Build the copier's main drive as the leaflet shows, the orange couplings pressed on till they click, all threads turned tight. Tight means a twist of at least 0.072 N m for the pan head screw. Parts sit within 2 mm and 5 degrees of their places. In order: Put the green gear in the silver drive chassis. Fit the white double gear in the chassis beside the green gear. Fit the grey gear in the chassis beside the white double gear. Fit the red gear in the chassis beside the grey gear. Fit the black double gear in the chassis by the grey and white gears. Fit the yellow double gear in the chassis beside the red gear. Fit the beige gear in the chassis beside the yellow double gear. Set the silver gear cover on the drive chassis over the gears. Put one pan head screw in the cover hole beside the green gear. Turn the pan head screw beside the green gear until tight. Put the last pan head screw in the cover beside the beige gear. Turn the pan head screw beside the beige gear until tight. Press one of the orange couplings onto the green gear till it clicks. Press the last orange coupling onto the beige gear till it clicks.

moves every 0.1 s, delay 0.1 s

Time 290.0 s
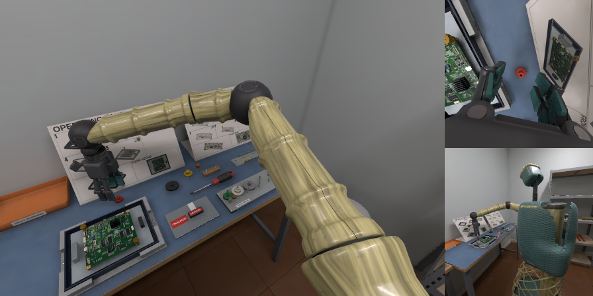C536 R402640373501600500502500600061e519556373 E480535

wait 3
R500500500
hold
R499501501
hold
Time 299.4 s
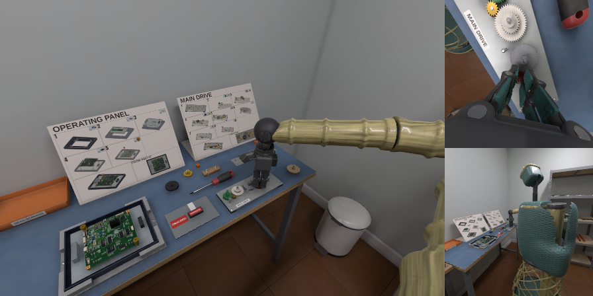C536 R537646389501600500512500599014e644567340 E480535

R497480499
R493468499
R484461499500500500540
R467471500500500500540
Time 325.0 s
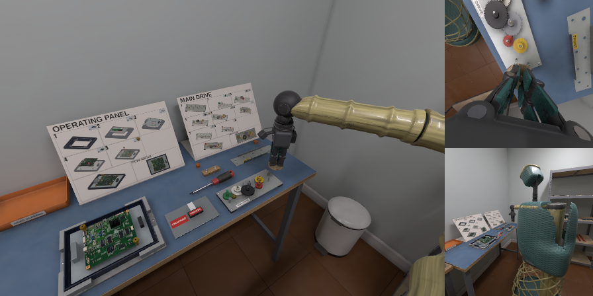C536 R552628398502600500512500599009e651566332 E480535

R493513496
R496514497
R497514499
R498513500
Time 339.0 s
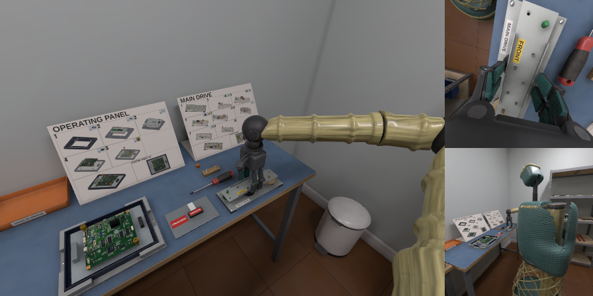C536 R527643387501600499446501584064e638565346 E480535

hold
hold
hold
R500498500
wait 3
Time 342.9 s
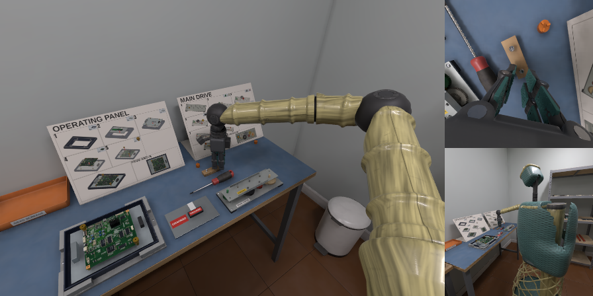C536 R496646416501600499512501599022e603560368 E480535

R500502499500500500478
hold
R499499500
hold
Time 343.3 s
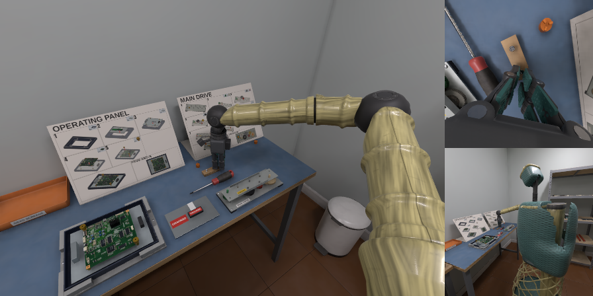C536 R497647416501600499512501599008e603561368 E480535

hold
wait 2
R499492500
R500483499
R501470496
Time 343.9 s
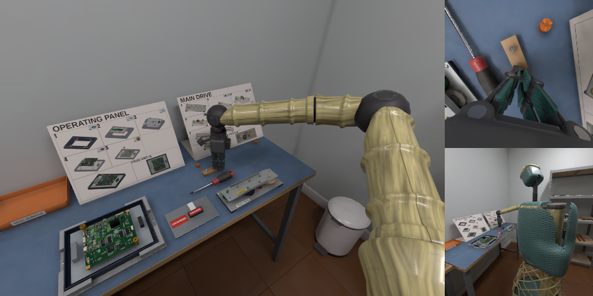C536 R496646416501600499512501599008e603560368 E480535

R503463490500501499500e508488494
R507469477500505499500
R512484464500509500500
R515493456499510500500
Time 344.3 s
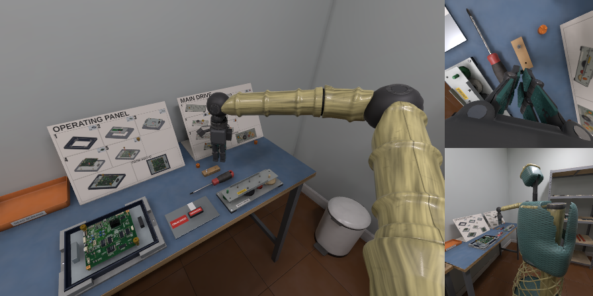C536 R498633411501600500515500599008e607556365 E480535

R516498453499511500500
R515501452499511499500
R515501452499511499500
R515500453499510500500e524504485
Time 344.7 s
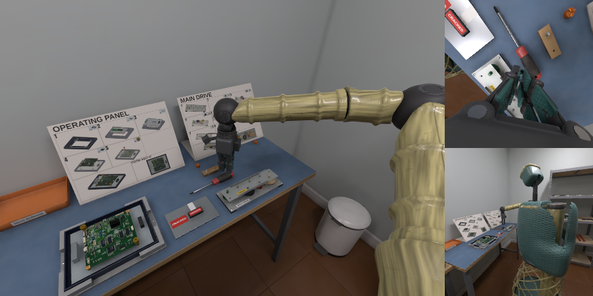C536 R505631391501600500531500595008e619554358 E480535

R516501455499510500500e523505485
R513502464499509500500e517503488
R509502473498508499500e513503492
R506503481498505499500
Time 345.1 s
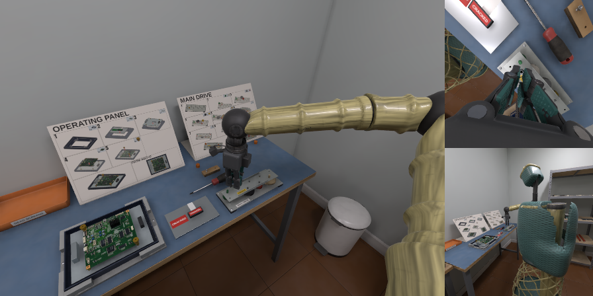C536 R511631373500600500545500589008e628555351 E480535

R503505488
R502508492500501500500
R501511495
R500510497
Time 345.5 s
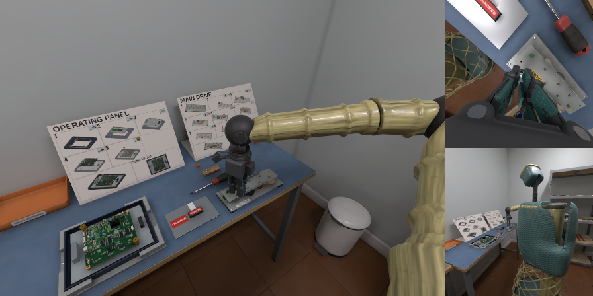C536 R514633367501600499549500587008e630556350 E480535

R499509499
hold
hold
R500500499
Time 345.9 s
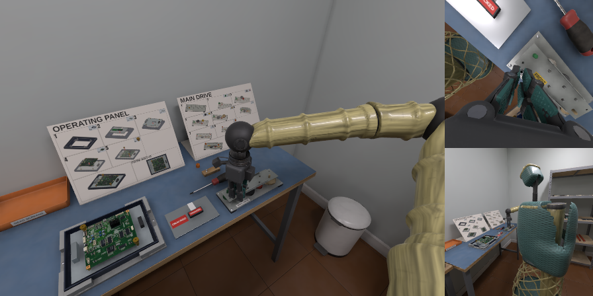C536 R514637366501600499549500587008e630557350 E480535

hold
hold
hold
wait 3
R497501502
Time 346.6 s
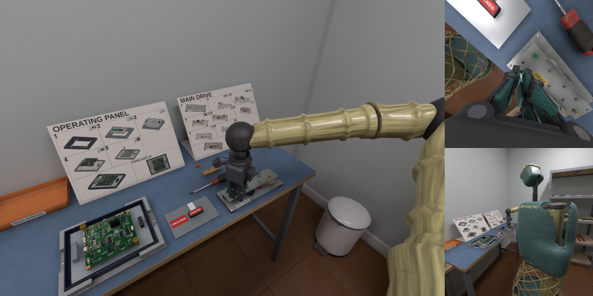C536 R514637366501600499549500587008e630557350 E480535

R494503504
R493504503
R495504502
R498504501
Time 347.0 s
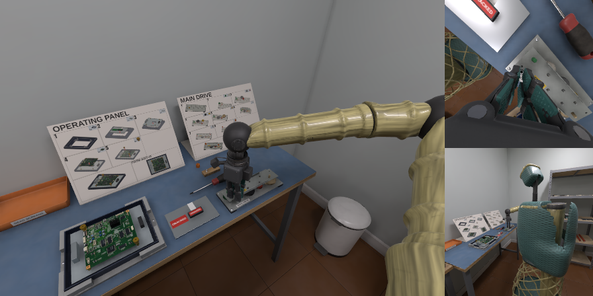C536 R512638367501600499549500587008e628557352 E480535

R499504501
R499503500
R499503500
R499503500
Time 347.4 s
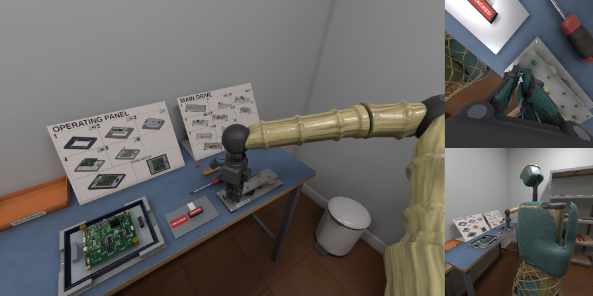C536 R511640367501600499549500587008e627557353 E480535

R499505500
hold
hold
hold
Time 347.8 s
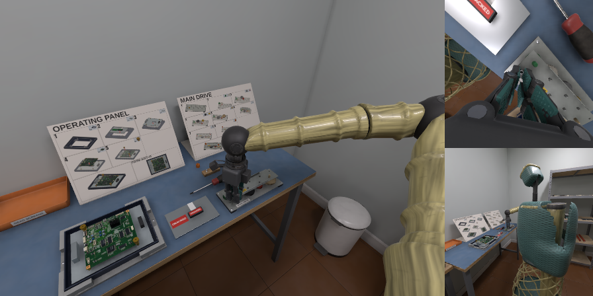C536 R511642367501600499549500587008e627558353 E480535

hold
hold
R500501500
R500502500
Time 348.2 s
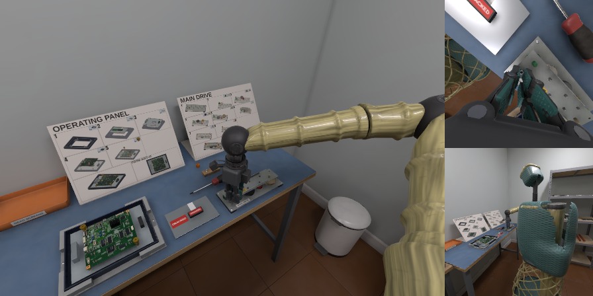C536 R511641368501600499549500587008e627558353 E480535

R499502500
R499501500500502500500
R498501498500515500500
R497501497500530500500
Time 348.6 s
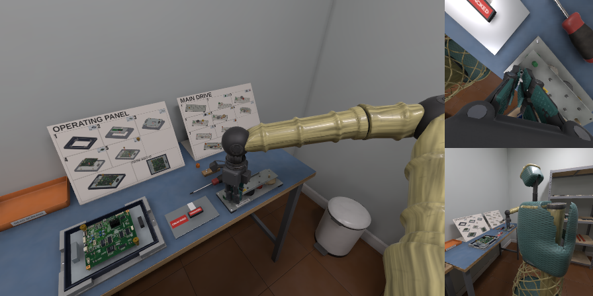C536 R511642368501600499550500586008e627558353 E480535

R495501496500540500500e495501503
R494501496500546500500
R493501497500548500500
R493501498500548500500
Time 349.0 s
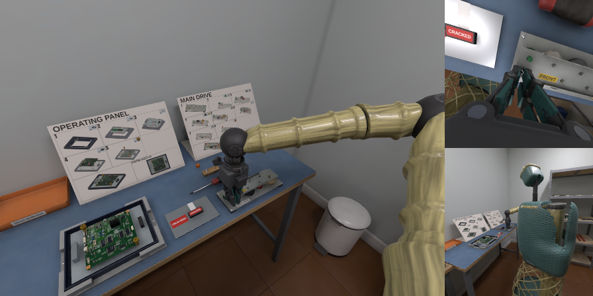C536 R510642366501600499589500546008e626557354 E480535

R493501500500549500500e493498504
R493501501500550500500e494499504
R493501502500551500500e493497504
R494501503500551500500e494495503
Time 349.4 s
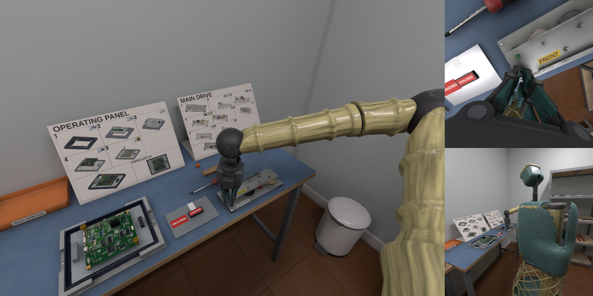C536 R507642366501600499596499473008e623555356 E480535

R495501504500550500500e494498503
R496501505500550500500
R497501505500543500500
R498501504500533500500
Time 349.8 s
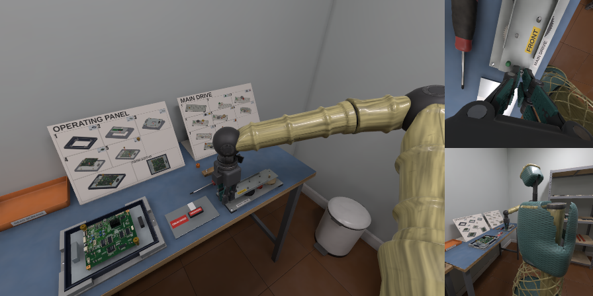C536 R504642368501600499550499413008e620554357 E480535

R499501502500519500500
hold
hold
R500501499500500500510
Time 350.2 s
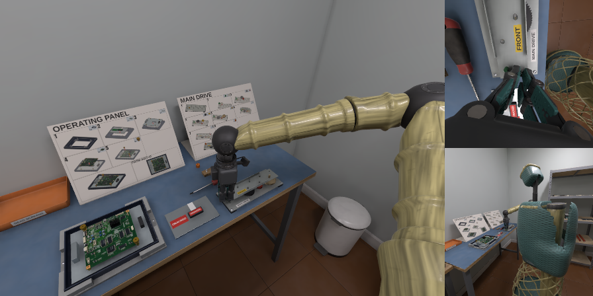C536 R504642369501600499520499402008e619552357 E480535

R500501499500500500506
hold
R499501501
hold
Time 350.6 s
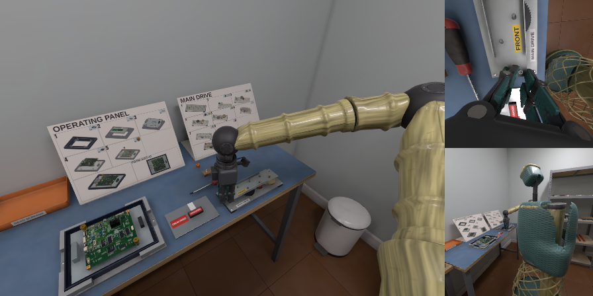C536 R504642369501600499520499402017e619552357 E480535

hold
R500500499
hold
hold
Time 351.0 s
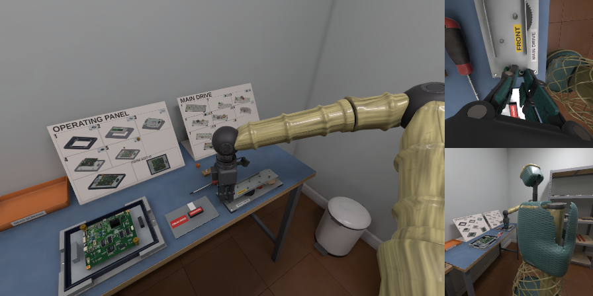C536 R504643369501600499520499402014e619553357 E480535

hold
R499493500
R500487500500498500500
R500488499500492500500
R501493499500484499500e501502500
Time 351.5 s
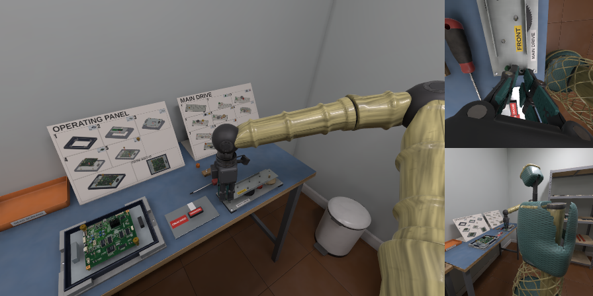C536 R504640369500600499521499402014e619551356 E480535

R501497500501475499500
R501500500501467500500
R501500499500464500500
R501499499500463500500
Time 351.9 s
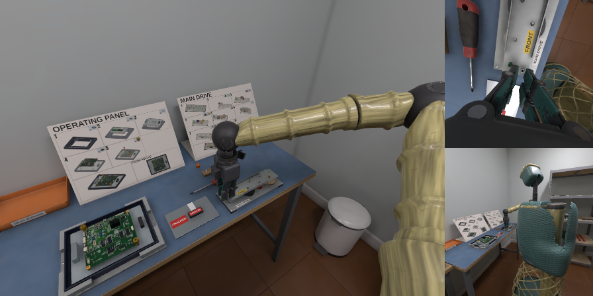C536 R504638369501600500555499416014e620552356 E480535

R501500500500463500500e501506500
R501500500500463500500
R502500500501463500500
R501499499501463500500
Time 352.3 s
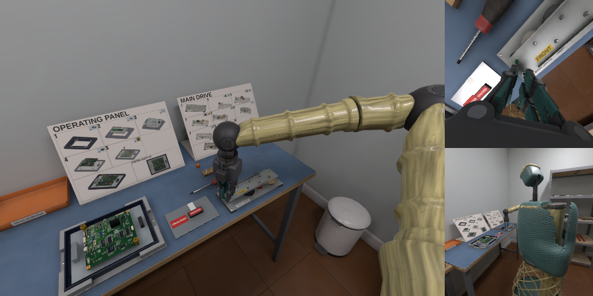C536 R505638369501600500591499459014e621554356 E480535

R501499499500464500500
R501500500500463500500e503505499
R501500500501463500500
R502500499501463500500
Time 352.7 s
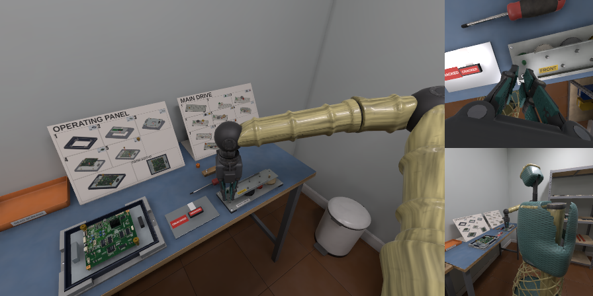C536 R506638369501600501599499515014e623554356 E480535

R501500499500463499500e503505500
R501500499500463499500
R501500500500463500500
R501499500500464500500
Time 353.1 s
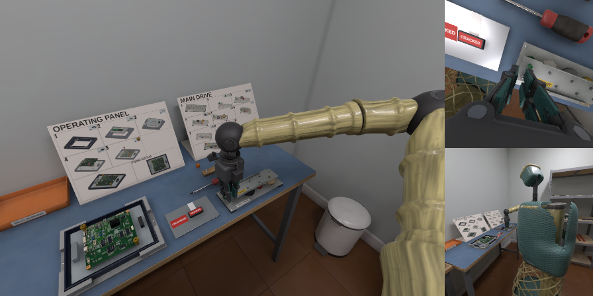C536 R507638368501600501575499566014e624556355 E480535

R501499499501464500500
R501500499501463500500
R501500499500463500500e504506499
R501500500500463500500
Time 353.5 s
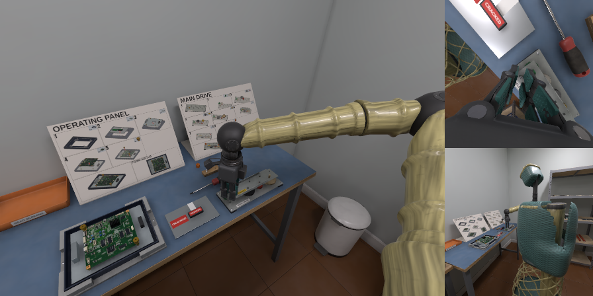C536 R507638368500600502528499596014e625557354 E480535

R502500500500463500500
R501500499500463500500
R501500499500463500500
R501500500500463499500e502505500
